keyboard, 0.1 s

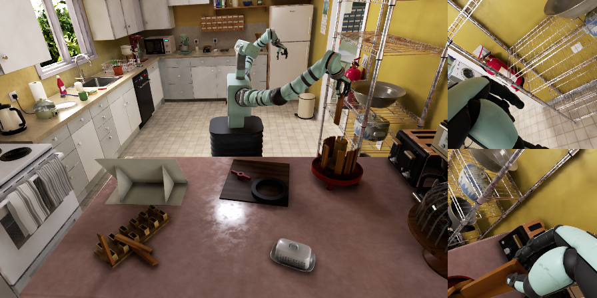R 540 436 1224, 0 100 0, 96 0 29, 5, tips 13 31 104, 19 50 105, 5 49 105. L 426 423 2113, 0 100 0, -96 0 -29, 39, tips 13 -4 105, 13 -75 105, 5 -36 62. Base. Camera 879, -3 50 87, 100 5 0

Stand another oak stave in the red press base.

R> x5 B 5 0 0.0
